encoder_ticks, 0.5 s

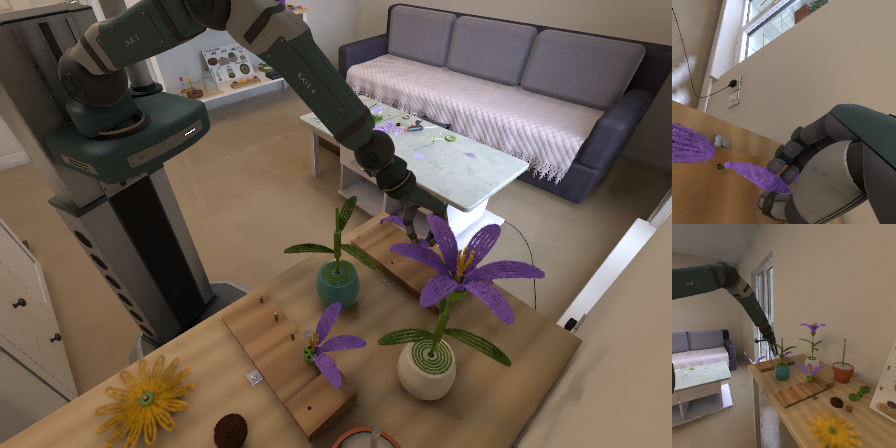R joints -13 58 80 2 -26, 736 161 917, 16 -23 -96, 83 56 0, 17, tips 16 31 123, 23 63 125, 6 63 124. Torso joints 729. Base. Camera 823 -403 1443, -35 66 -66, 88 47 -1
1894,2710,2955,2072,1751,17,16,31,123,23,63,125,6,63,124,729,0,0,2048

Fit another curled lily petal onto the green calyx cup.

1937,2526,3093,2116,1747,1,15,34,123,24,61,125,7,62,124,729,0,0,2048
